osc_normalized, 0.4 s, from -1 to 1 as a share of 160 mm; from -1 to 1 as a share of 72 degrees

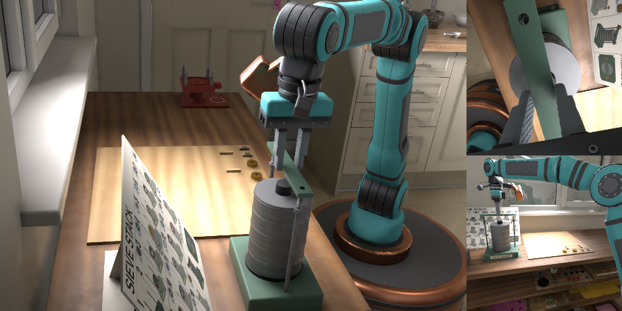R 697 437 267, 0 0 -100, 98 -19 0, 25. Camera 1098 1099 647, -37 -82 -44, -93 37 7

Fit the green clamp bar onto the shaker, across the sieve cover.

[0.004, -0.010, -0.001, 0.000, 0.000, 0.000, 0.70]
